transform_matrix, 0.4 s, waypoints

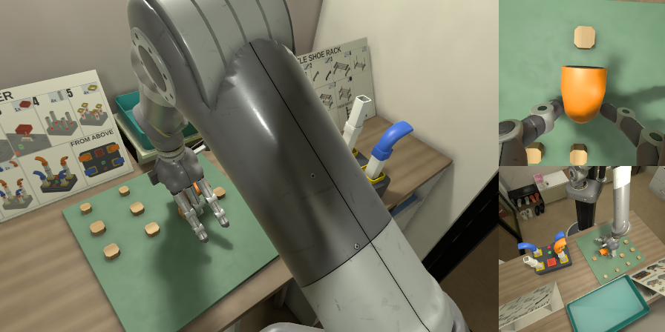R 486 387 64, 10 -9 -99, -65 -76 0, 51, tips 0 -38 176, 30 123 158, 0 36 178, -30 125 157. Camera -29 191 706, 73 6 -69, 16 -98 8
matrix: 0.749 -0.655 0.103 0.486 -0.648 -0.756 -0.093 0.387 0.139 0.003 -0.990 0.064; gripper: 0.051; thumb: 0.000 -0.038 0.176; index: 0.030 0.123 0.158; middle: 0.000 0.036 0.178; ring: -0.030 0.125 0.157

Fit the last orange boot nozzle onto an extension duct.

matrix: 0.749 -0.654 0.104 0.486 -0.648 -0.756 -0.092 0.387 0.139 0.002 -0.990 0.063; gripper: 0.041; thumb: 0.000 -0.030 0.176; index: 0.030 0.125 0.157; middle: 0.000 0.028 0.178; ring: -0.030 0.124 0.158
